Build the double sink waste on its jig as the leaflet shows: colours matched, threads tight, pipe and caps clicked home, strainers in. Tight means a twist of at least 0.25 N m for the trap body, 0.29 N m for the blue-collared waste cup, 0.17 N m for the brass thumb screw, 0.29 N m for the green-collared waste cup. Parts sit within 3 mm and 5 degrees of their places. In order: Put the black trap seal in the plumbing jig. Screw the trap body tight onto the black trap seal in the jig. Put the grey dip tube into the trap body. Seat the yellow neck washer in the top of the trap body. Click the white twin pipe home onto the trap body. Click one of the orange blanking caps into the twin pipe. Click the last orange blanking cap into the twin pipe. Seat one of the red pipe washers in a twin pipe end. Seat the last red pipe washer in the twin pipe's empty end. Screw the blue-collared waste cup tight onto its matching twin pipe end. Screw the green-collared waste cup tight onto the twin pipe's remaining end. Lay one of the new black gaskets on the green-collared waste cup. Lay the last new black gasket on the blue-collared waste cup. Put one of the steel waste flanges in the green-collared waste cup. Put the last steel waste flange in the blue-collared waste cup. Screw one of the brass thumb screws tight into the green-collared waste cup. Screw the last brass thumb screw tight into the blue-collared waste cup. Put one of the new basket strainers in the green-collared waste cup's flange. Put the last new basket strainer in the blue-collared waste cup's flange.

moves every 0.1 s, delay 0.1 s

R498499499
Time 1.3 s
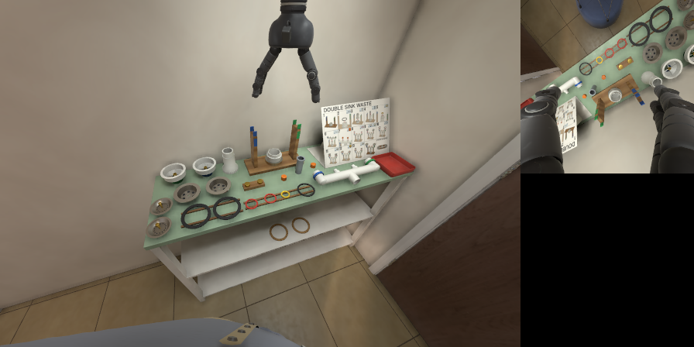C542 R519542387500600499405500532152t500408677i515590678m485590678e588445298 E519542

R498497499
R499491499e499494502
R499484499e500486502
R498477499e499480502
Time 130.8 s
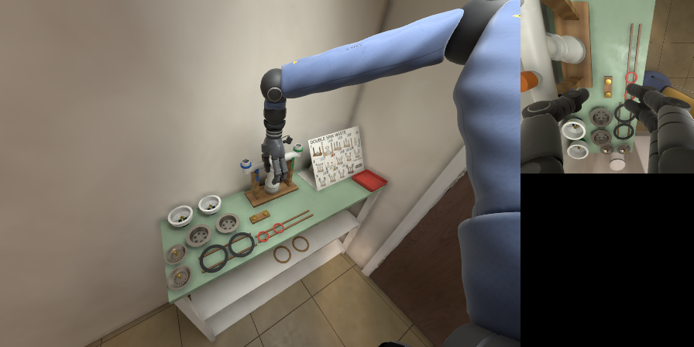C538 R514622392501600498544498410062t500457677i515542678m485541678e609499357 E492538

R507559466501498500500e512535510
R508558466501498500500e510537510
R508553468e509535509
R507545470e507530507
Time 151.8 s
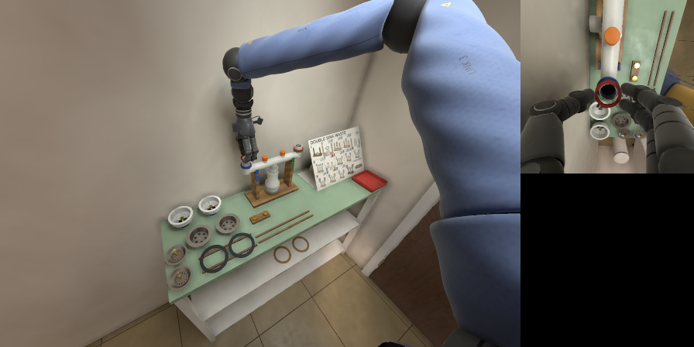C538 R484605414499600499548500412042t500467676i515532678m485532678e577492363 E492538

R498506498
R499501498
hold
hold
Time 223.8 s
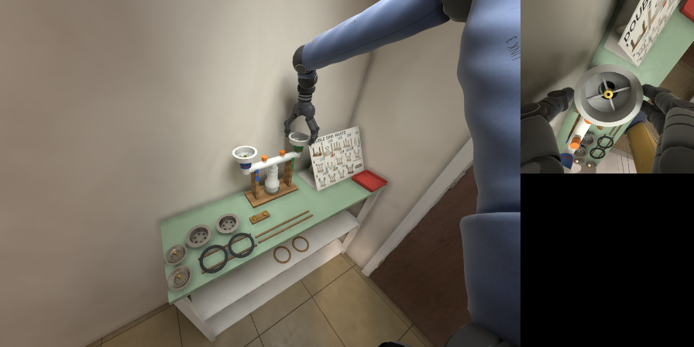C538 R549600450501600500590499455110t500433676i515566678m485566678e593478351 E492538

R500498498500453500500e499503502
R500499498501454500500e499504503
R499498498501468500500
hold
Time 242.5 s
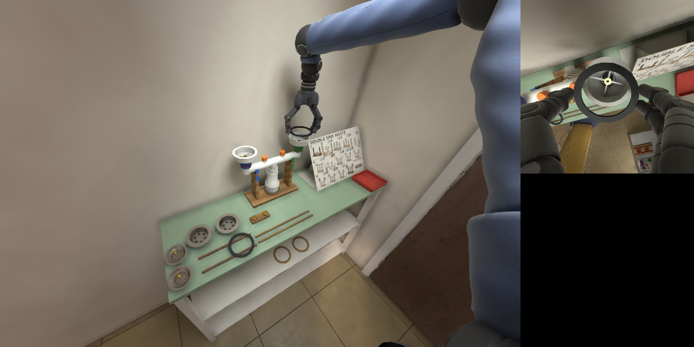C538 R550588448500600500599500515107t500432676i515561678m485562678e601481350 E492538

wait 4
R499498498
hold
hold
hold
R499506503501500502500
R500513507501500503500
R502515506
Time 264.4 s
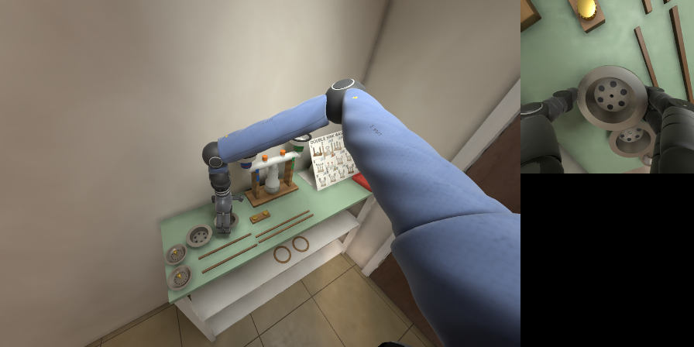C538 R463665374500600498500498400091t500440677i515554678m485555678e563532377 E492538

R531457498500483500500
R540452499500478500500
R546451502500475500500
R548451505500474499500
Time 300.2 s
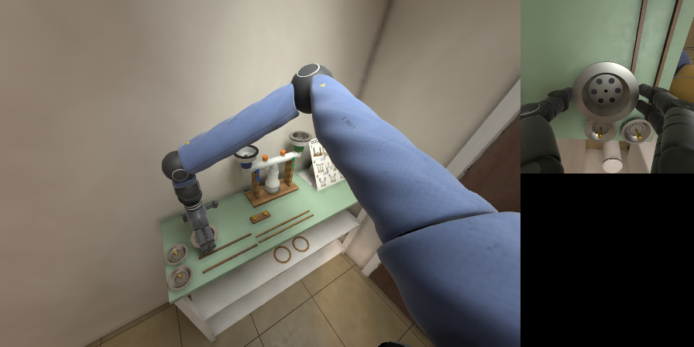C538 R444657352501600498553498415106t500433676i515561678m485561678e539520374 E492538

R520439520500480500500e531452489
R522439521500477500500e532451486
R521439522500475500500e533454484
R522439523500474500500e533458483
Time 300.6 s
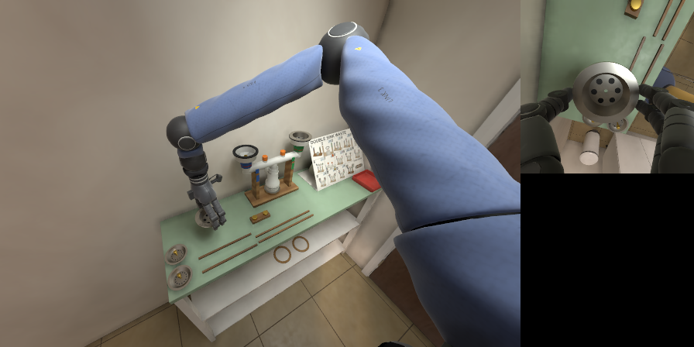C538 R452632362501600499577499436106t500433676i515561678m485561678e553499368 E492538

R523440524500474500500e531459481
R523442525500474500500e529460479
R524444526500474500500
R524446527500476499500
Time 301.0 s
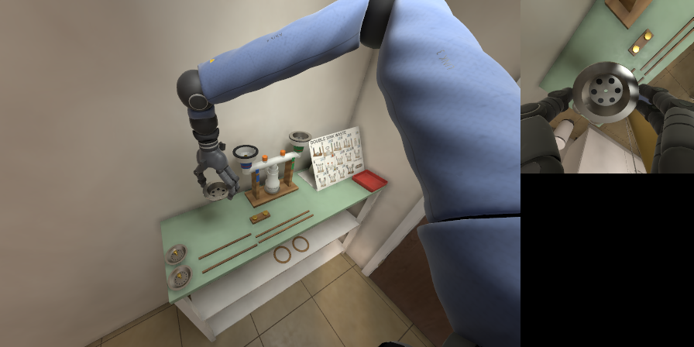C538 R463607373500600499596500471106t500433676i515561678m485561678e567482359 E492538

R524454526501480499500
R522464525501484499500
R521474524500487500500
R521481524500489500500e512491491
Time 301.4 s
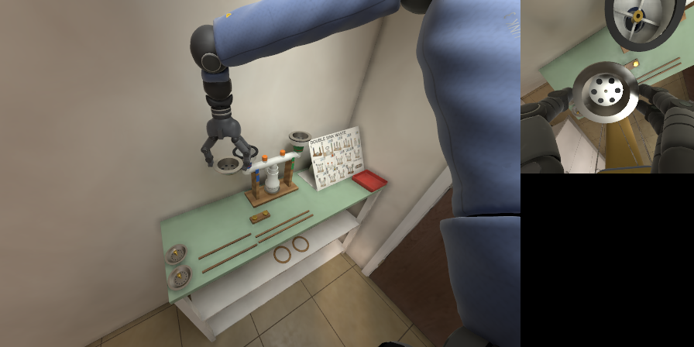C538 R473589385500600500600500499106t500433676i515561678m485561678e575473352 E492538

R523492525501491499500e511495494
R522498525501492499500e510500498
R519504522501495500500e509505502
R515506517501497500500
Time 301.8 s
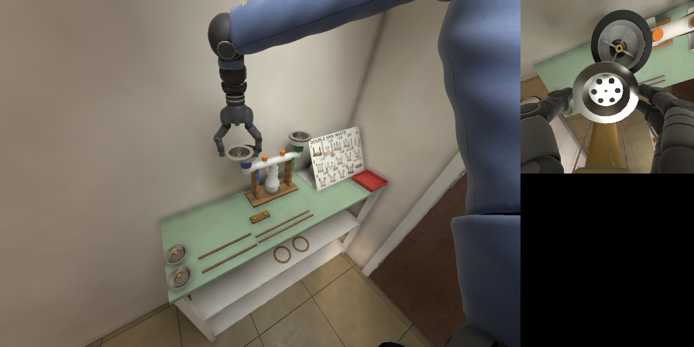C538 R483586396500600500599500513106t500433676i515561678m485561678e580471350 E492538

R508504509
R502500502
hold
hold
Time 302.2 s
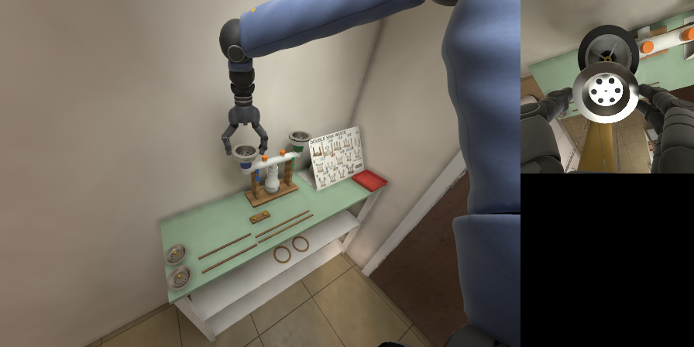C538 R486588400500600500599500515106t500433676i515561678m485561678e581472350 E492538

hold
hold
hold
R497499511500500499500
R495499523500500498500
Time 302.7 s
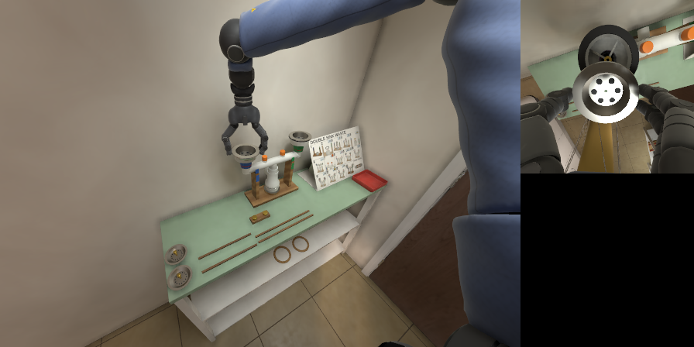C538 R486588400500600501599500514106t500433676i515561678m485561678e580472351 E492538

R494499527
R495500525501500499500
R497503517501500499500
R498508509501500499500
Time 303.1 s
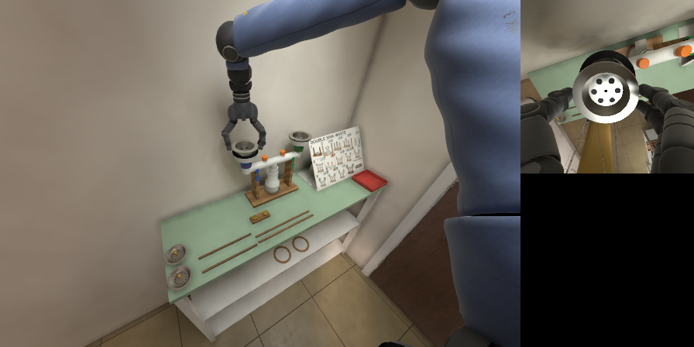C538 R485588412502600500599498514106t500433676i515561678m485561678e573474353 E492538

R498512503
R499513500
R499508499
hold
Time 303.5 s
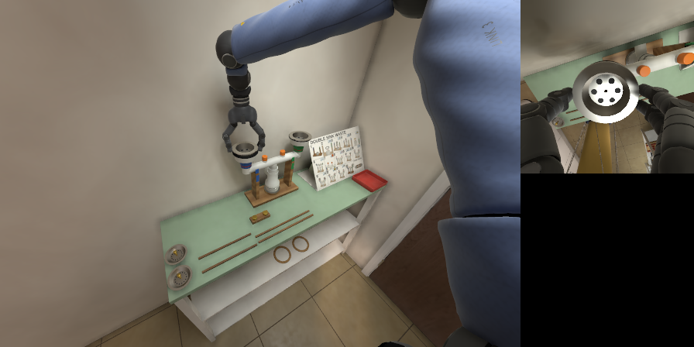C538 R484594414503600501599497514106t500433676i515561678m485561678e572477355 E492538

hold
hold
R499499498
Rt500507501i500495500m500495500
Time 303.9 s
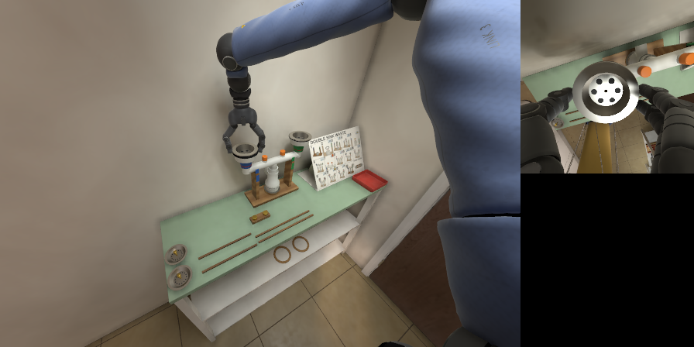C538 R484594414503600501599497514106t500433676i515561678m485561678e572477355 E492538

Rt500502500i500498500m500498500
Rt500499500i500501500m500501500
Rt500498500i500502500m500502500
Rt500497500i500504500m500504500
Rt500496500i500504500m500504500
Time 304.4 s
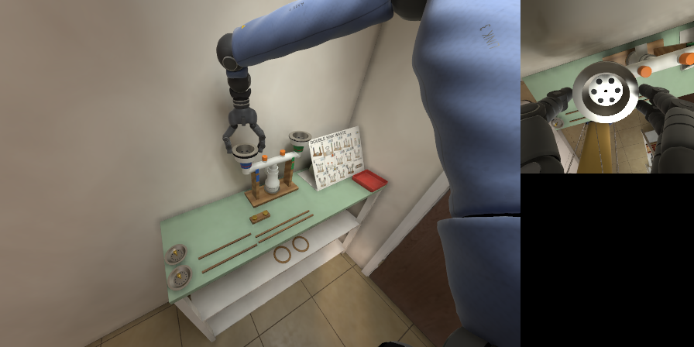C538 R484594414503600501599497514111t500430676i515563678m485563678e572477355 E492538

Rt500495500i500509500m500508500
Rt500497500i500507500
Rt500499500
Rt500501500
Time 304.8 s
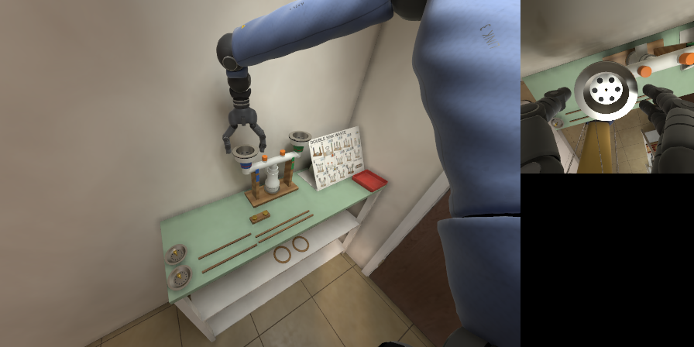C538 R484594414503600501599497514122t500427676i515571678m485571678e572477355 E492538

hold
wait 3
R499489498t500509500i500491500m500491500
R500481497t500513500i500488500m500488500
R502479494500501500500i500488500m500488500
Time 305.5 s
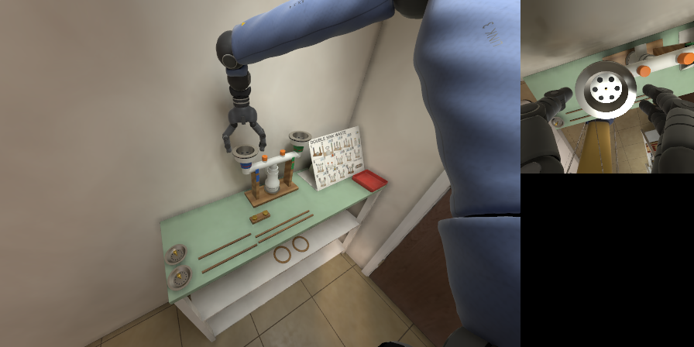C538 R484591413503600501599497514108t500434676i515565678m485564678e572475354 E492538

R505482489500503500500t500507500i500488500m500488500e505491493
R509487483500505500500t500504500i500488500m500488500
R513491478500506500500t500504500i500488500m500488500
R517495473500508500500t500506500i500488500m500488500
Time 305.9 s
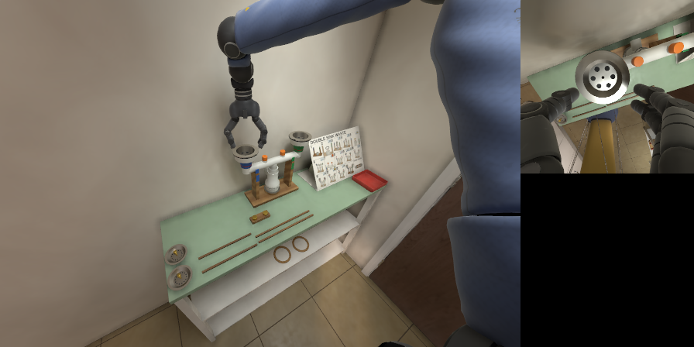C538 R489585407502600501600498508086t500441676i515550678m485550678e579471350 E492538

R519500469500510500500t500508500i500488500m500488500
R519505469499511500500t500509500i500488500m500488500
R518509471499511500500t500512500i500488500m500488500
R517513474499512500500t500512500i500488500m500488500e525509499
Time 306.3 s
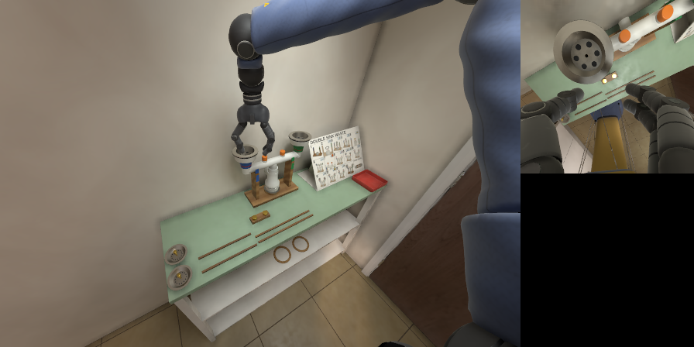C538 R497587395502600501600498492062t500452676i515537678m485536678e591473348 E492538

R515516475499512500500t500512500i500488500m500488500e523510500
R513518479500512500500t500512500i500489500m500489500e520513502
R511521482500512500500t500512500i500495500m500495500e517516504
R510523486499512500500t500512500i500495500m500496500e514517506
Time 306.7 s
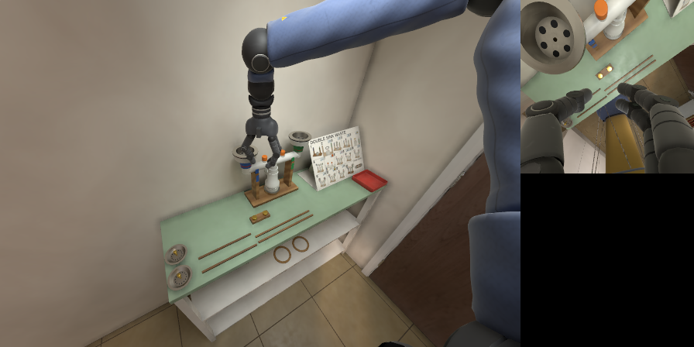C538 R503595386502600501596499474034t500467676i515524678m485524678e600477349 E492538

R508525489499513500500t500501500i500499500m500499500e512518508
R506528492500513501500t500506498i500491498m500491498e510520509
R505531493500514501500t500503500i500499500m500499500
R504534495500515500500
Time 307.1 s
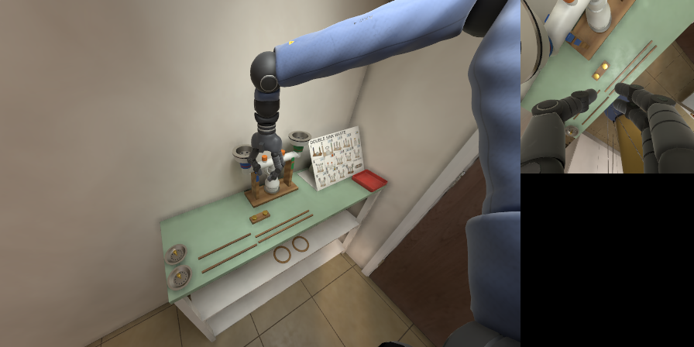C538 R507608383501600500589499455022t500474675i515519677m485519677e604485352 E492538

R503537498500516500500t500502501
R501540500500517501500t500505499i500496499m500496499
R501542502500518501500t500513495i500489496m500489496e501530515
R500545504500518500500t500502500i500498500m500498500e498529515
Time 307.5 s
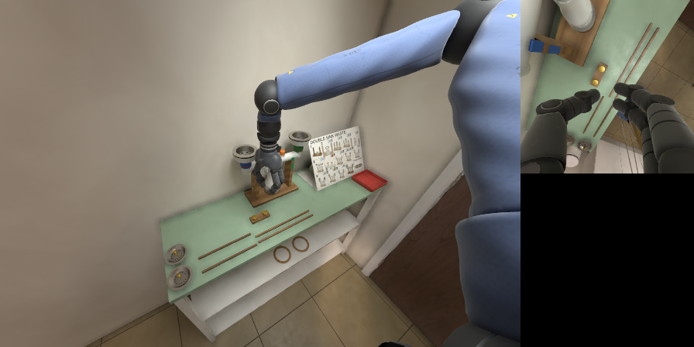C538 R508626383501600499575499434014t500480675i515517677m485517677e604497358 E492538

R498547505501518500500t500497502i500505502m500505502e497533516
R497548507501517501500e496538516
R497547508501516501500i500505501e496537515
R497543508500513501500e495533513
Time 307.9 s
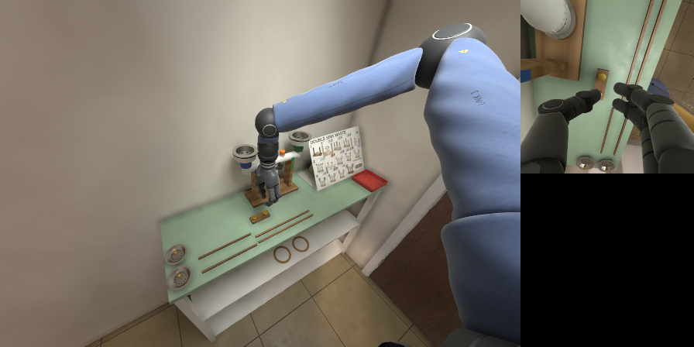C538 R507647386500600499555499417021t500478677i515521678m485521678e601512365 E492538

R497535507501509500500
R497525504501505500500
R497516502
R498507501
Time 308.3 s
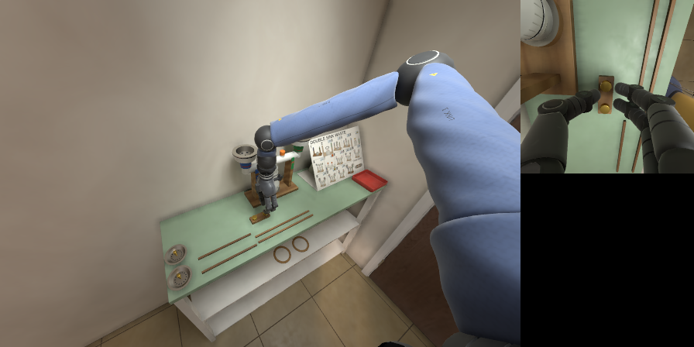C538 R506660388500600499547499412022t500477677i515522678m485522678e598520369 E492538

hold
R500499499
hold
hold
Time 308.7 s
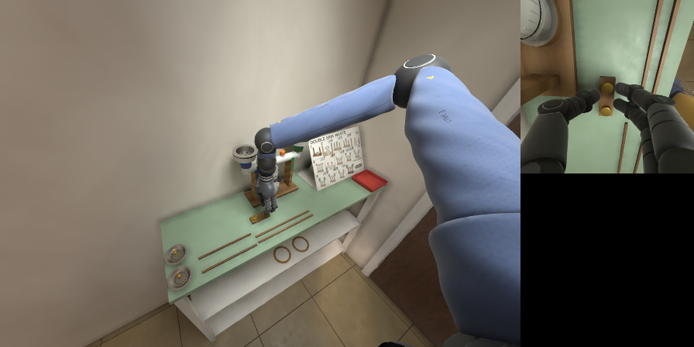C538 R506661389500600499548499412022t500477677i515522678m485522678e598521369 E492538

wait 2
R499506499
R499513499
R500514499
R500511499
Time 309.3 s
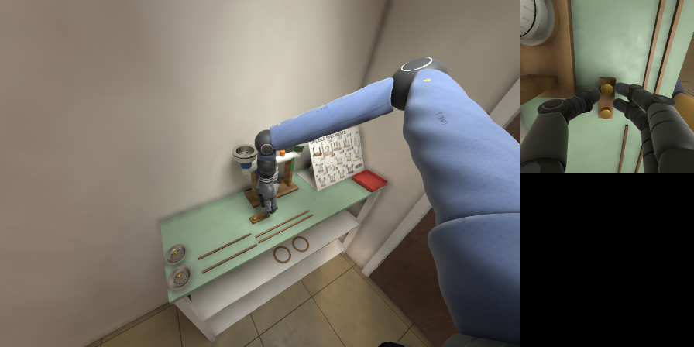C538 R506665389500600499548499412022t500477677i515522678m485522678e598524370 E492538

R499505498
hold
R499498499
hold
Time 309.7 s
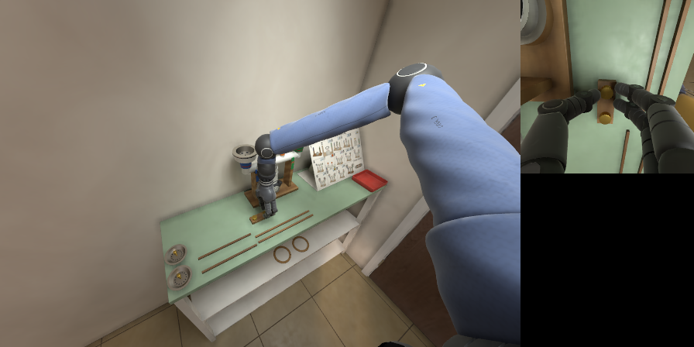C538 R506667389500600499548499412022t500477677i515522678m485522678e598525370 E492538

hold
R499499499
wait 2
Rt500505500i500495500m500495500
Rm500494500
Rt500505500i500495500m500494500
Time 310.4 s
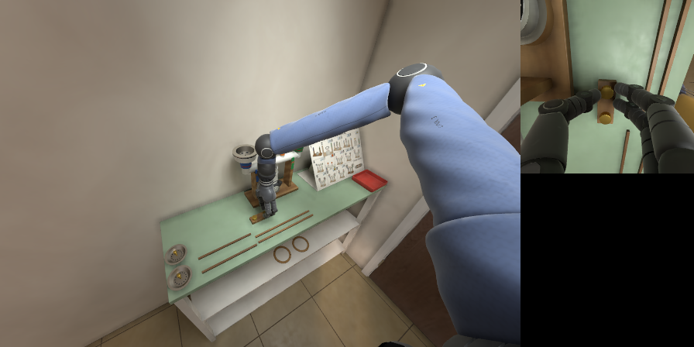C538 R506667389500600499548499412015t500481677i515519678m485519679e598526370 E492538

Rt500505500i500494500m500494500
Rt500505500i500495500m500494500
Rt500505500i500495500m500494500
Rt500505500i500494500m500494500
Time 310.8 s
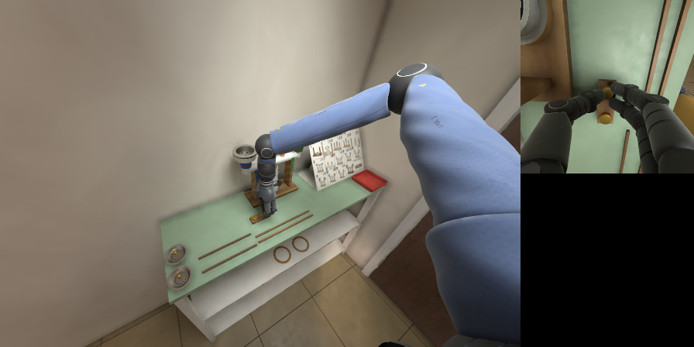C538 R506667389500600499548499412004t500486677i515513678m485512679e598525370 E492538

Rt500505500i500494500m500495500
Rt500501500i500499500m500498499
Rt500504498i500498498m500495497
Rt500507496i500495497m500493496
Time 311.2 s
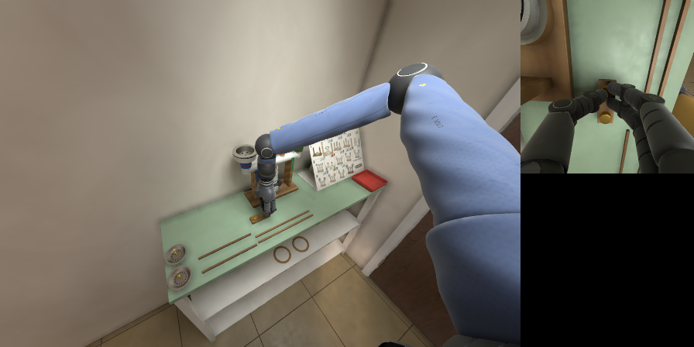C538 R506667389500600499548499412000t500489677i515510678m485510679e598525370 E492538

Rt500506497
hold
R499498499
R499493499
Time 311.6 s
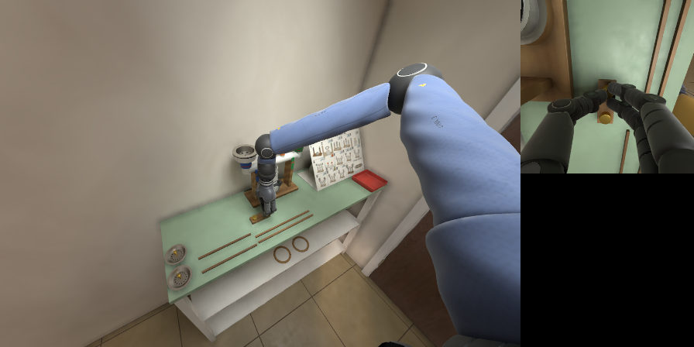C538 R506667389500600499548499412000t500489676i515510678m485510678e598525370 E492538

R499487499i500496498
R500480500501499500500e503488496
R502473502500496500500e504483494
R507461508500490500500e509476490
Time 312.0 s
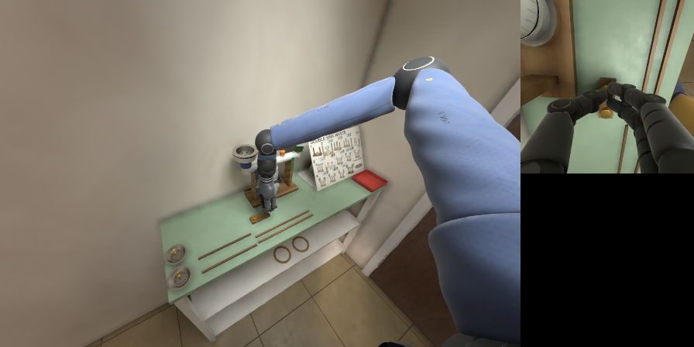C538 R507659389500600500550500413000t500489676i515510678m485510678e599520368 E492538

R513449515500484500500e514468485
R517442520500479500500t500507497i500495498e515463482
R519439523500474499500t500508496m500492497e513463481
R520439525500470499500t500509495i500494497m500491496e511463480
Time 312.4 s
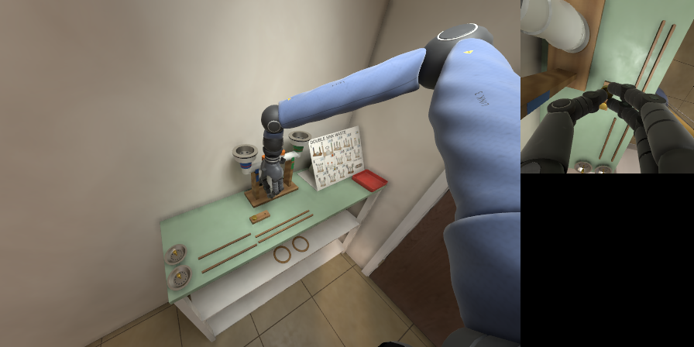C538 R514636398499600500574500433000t500489676i515510678m485510678e606504361 E492538

R520440527500468499500t500510495i500493497e508464480
R521441528500467499500e505465480
R522442529500466499500t500510496e502466481
R523443530500465499500e499468482
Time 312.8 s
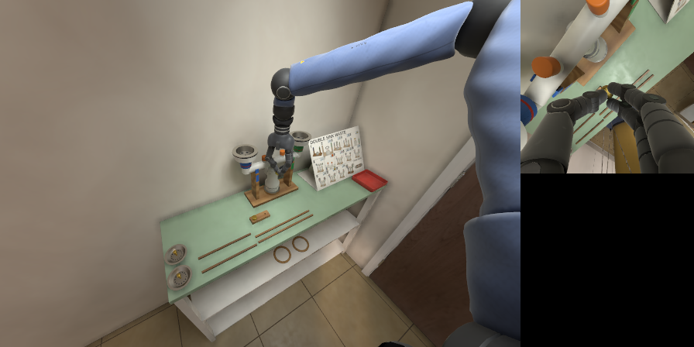C538 R523611411499600500597500476000t500489676i515510678m485510678e609488351 E492538

R524445532500466499500e494470483
R524450533500469499500e490474486
R523455533500472499500e487478490
R522465532501476499500e486484495
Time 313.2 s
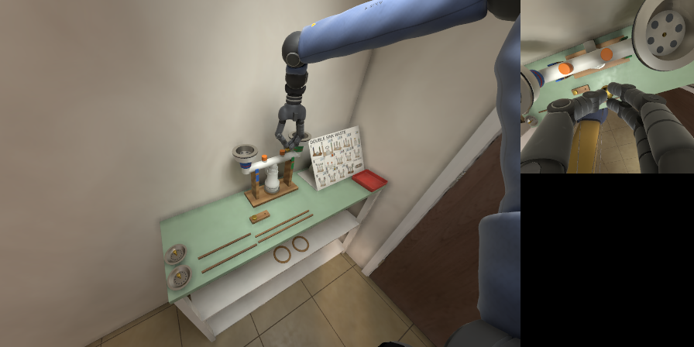C538 R534589426499600499597501523000t500489676i515510678m485510678e606475344 E492538

R521474531501480499500e485490499
R521484531501484499500e483496504
R520493533501486499500
R520502533501488499500
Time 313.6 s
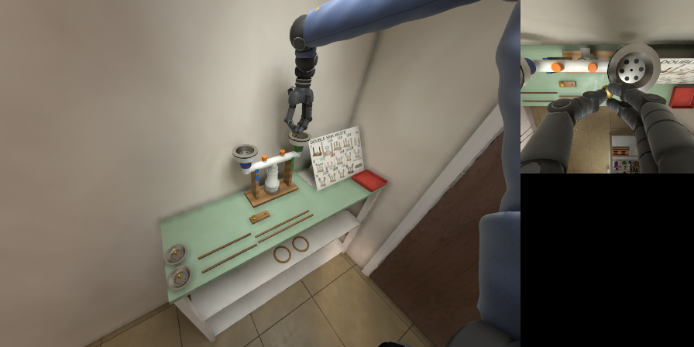C538 R544582440499600500588501547000t500489676i515510678m485510678e599472345 E492538

R519508531501491499500
R514512521501495500500
R506515510
R501514502t500508497i500495498m500492497
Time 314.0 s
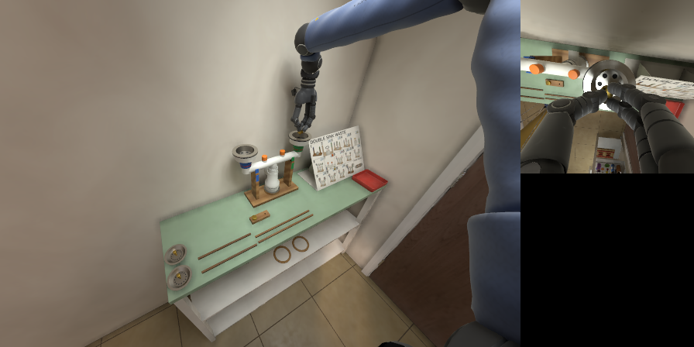C538 R550587450499600499584501555000t500489676i515510678m485510678e596476349 E492538

R499511498t500507497i500496498m500493497e503514509
R498506497e502512508
Re500508506
R499498499
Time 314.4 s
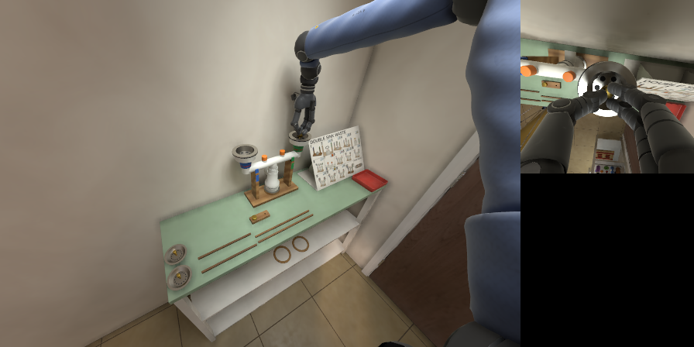C538 R550591450500600500584500555000t500489676i515510677m485509678e598479350 E492538

hold
hold
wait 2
R499500499
R500502499
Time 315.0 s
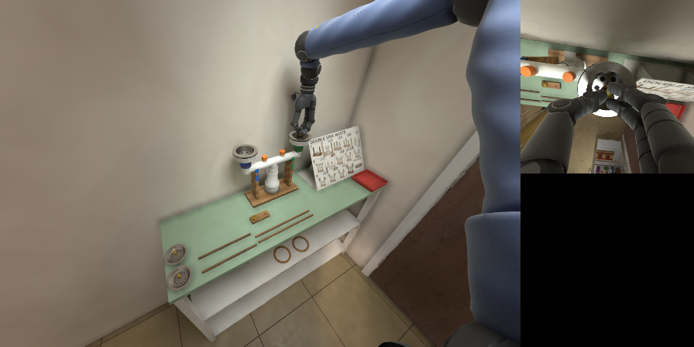C538 R550591450499600500584500555000t500489676i515510677m485509678e598480350 E492538

R500503499
R500503498
R499503498
R498502498
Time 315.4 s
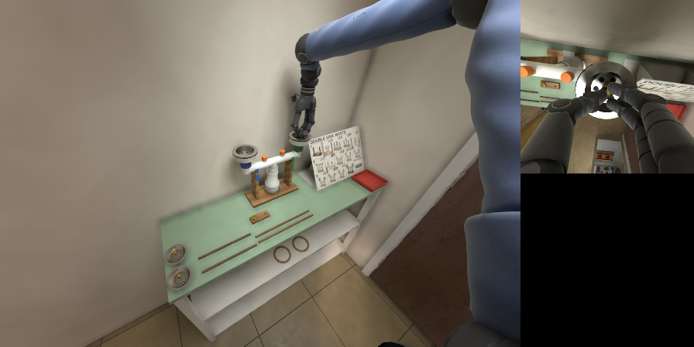C538 R550593450499600500584500555000t500489676i515510677m485509678e599480351 E492538

R497502498
R498503498
R499504498
R499504498
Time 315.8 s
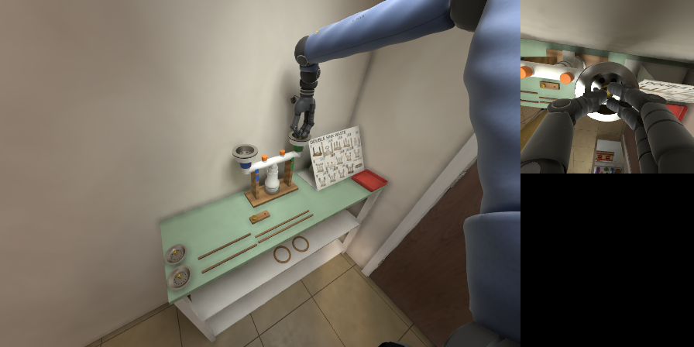C538 R550595450499600500584500555000t500489676i515510678m485510678e599481351 E492538

R499498499t500508497i500494498m500492497
hold
hold
hold
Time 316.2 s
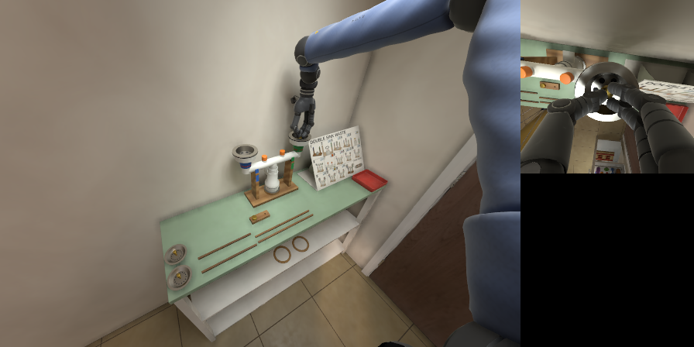C538 R550595450499600500584501555000t500489676i515510678m485509679e598481351 E492538

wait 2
R498499498500518500500t500507497i500495498m500493497
R498499498500537500500
R499499499500546500500t500508496i500494497m500492496
R499499499500549500500t500510496i500493497m500490496
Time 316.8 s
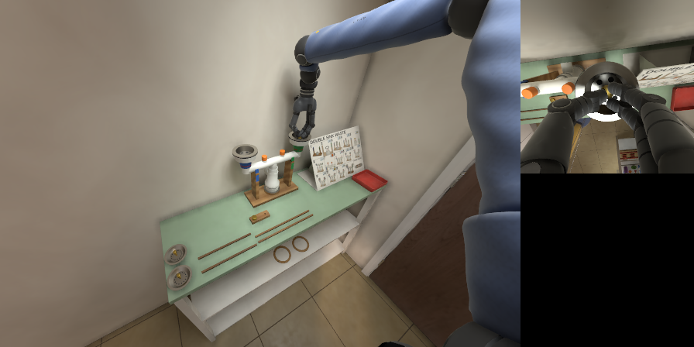C538 R550595450500600500599500514000t500489676i515510678m485510679e601485353 E492538

R499499499500550500500t500511494i500492496m500490495
R498499499500551500500
R499499499500551500500m500489495e503515507
R499498499500550501500t500511495
